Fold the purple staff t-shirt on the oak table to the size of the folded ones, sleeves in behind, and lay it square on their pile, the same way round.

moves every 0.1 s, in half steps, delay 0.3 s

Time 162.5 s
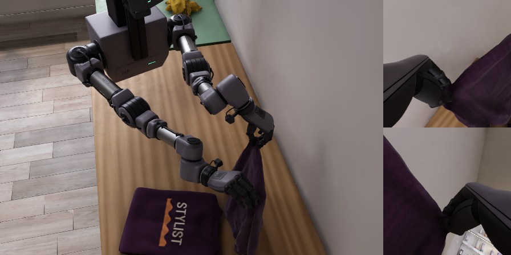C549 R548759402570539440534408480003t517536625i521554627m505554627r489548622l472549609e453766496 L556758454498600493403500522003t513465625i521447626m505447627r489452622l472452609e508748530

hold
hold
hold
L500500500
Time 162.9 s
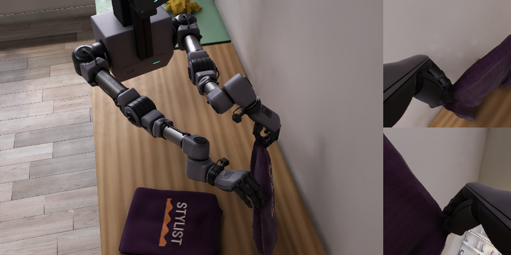C549 R548759401570539440534408480003t517536625i521554627m505554627r489548622l472549609e453766496 L556758453497600493403499523003t513465625i521447626m505447627r489452622l472452609e508748530

hold
hold
hold
R500500500 L500500500
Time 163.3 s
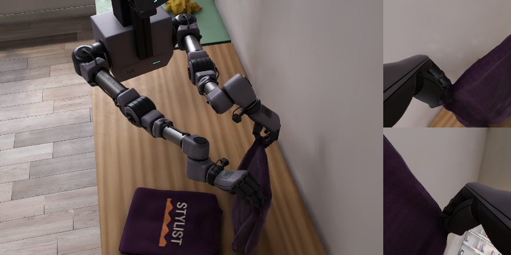C549 R548759402570539440534408480003t516536625i521554627m505554627r489548622l472549609e453766496 L557758453498600493403499522003t513465625i521447626m505447627r489452622l472452609e508748530

R500508500e500508500 L500508500e500508500
R500522500e500522500 L500522500e500522500
R500536500e500534500 L500534500e500534500
R500538500e500538500 L500536500e500538500
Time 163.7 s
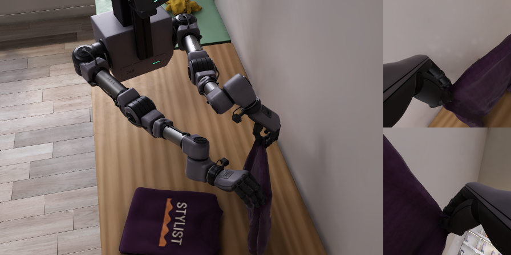C549 R549759402570539440534408480003t517536625i521554627m505554627r489548622l472549609e453766496 L557758453498600493403499522003t513465625i521447626m505447627r489452622l472452609e508749530

R500526500e500528500 L500526500e500526500
R500510498e498514500 L500512500
hold
hold
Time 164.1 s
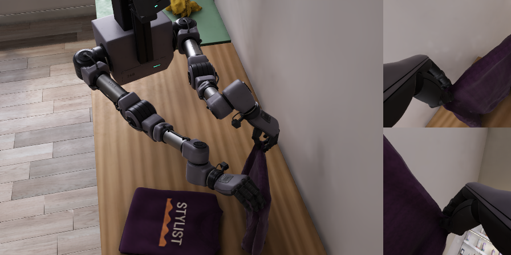C549 R549766402570539440534408480003t516536625i521554627m505554627r489548622l472549609e453773496 L557766453498600493403499523003t513465625i521447626m505447627r489452622l472452609e508756530

hold
hold
hold
hold
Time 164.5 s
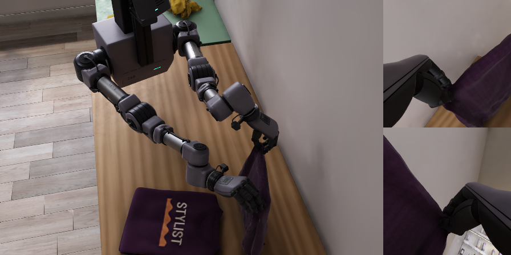C549 R549766402570539440534408480003t516536625i521554627m505554627r489548622l472549609e453773496 L557766453498600493403499522003t513465625i521447626m505447627r489452622l472452609e508756530

hold
hold
hold
hold
